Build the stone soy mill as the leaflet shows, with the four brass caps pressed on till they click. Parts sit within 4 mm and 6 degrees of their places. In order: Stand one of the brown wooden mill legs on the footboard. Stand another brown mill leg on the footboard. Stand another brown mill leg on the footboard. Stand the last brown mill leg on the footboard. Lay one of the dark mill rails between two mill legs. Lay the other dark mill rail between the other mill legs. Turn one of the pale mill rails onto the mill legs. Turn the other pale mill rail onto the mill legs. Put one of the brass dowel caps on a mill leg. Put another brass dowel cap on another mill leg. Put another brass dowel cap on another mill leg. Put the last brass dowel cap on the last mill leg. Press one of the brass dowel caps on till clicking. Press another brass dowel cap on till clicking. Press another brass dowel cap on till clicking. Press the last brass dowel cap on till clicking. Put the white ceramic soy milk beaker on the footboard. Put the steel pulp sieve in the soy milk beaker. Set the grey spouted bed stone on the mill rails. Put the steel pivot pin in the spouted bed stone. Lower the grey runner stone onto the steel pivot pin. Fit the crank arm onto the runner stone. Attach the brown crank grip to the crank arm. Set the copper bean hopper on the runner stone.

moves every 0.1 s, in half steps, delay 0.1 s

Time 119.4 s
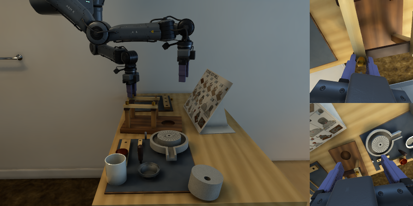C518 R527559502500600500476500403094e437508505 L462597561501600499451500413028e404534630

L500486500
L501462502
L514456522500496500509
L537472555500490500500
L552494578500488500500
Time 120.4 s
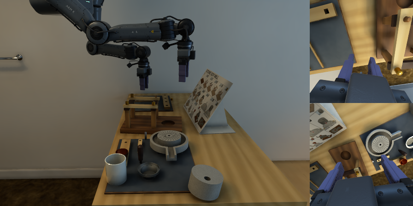C518 R527559502500600500476500403094e437508505 L480593587500600499464499407037e399533630

L558522584500488500500
L557522582500488500500
L555522583502486499500
L558520584502486499500
L558522584502488499500
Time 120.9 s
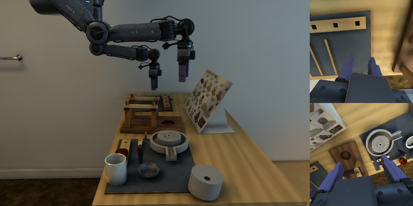C518 R527559502500600500476500403094e437508505 L496599611500600499477499403037e405534626

L557522582500488500500
L555522583500488500500
L557520582502488499500
L558520584502486499500
L558520584500486500500
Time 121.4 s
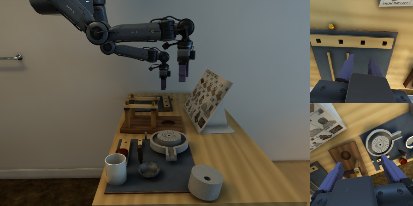C518 R527559502500600500476500403094e437508505 L511606634500600499488499401037e421533627

L557520582500488500500
L557520582502488499500
L549518573503488501500
L538514556500492500500
L524510534500494500500
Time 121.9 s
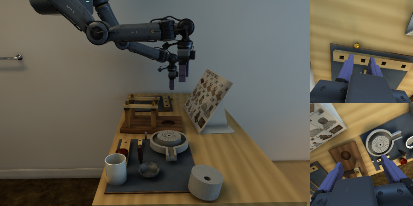C518 R527559502500600500476500403094e437509505 L526611656500600500500500400037e442526635

L509504514
L501500502
hold
hold
R500504500 L500504500
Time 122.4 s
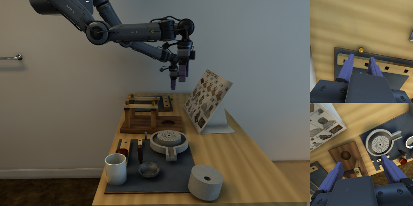C518 R527559502500600500475500403094e437508505 L528612659500600500502500400037e447523638

R500518500e500518500 L499518498e497520499
R500534500e500536500 L500534500e497538499
R498544501e500544500 L498544501e497546499
R500540500e500542500 L500542500e499544498
R502532499e500536500 L502532499e497538499
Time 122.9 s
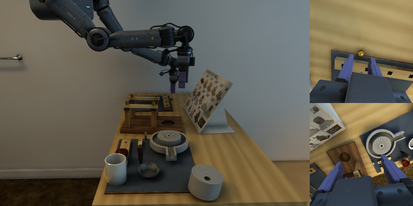C518 R527567502500600500475500403094e437515505 L528620659500600500502500400037e447529638

R500518500e500520500 L500518500e497522499
hold
hold
hold
L500500500
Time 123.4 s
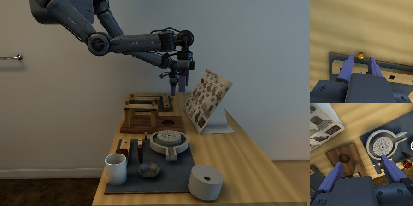C518 R527570502500600500475500403094e437520505 L528623659500600500502500400037e447534637

hold
L500510500
L500526500
L500536500
L500536500
L502530499
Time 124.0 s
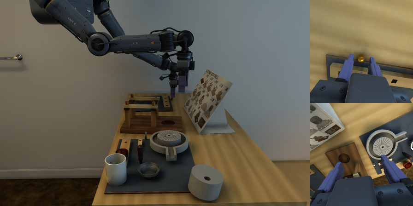C518 R527570502500600500476500403094e437520505 L528629659500600500502500400037e452531639

L502524499
L500514500
hold
hold
L500500500500500500463
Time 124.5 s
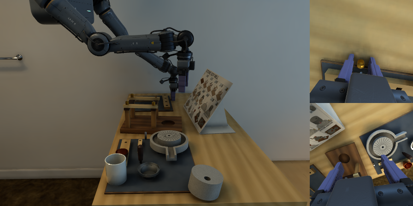C518 R527570502500600500476500403094e437520505 L528633659500600500502500400037e455529640

L500500500
hold
hold
hold
hold
hold
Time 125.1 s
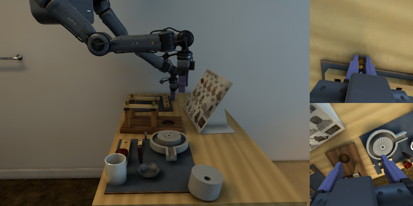C518 R527570502500600500475500403094e437520505 L528633659500600500502500400016e455529640

hold
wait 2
L498474494
L497450483
L484444453
L476444425
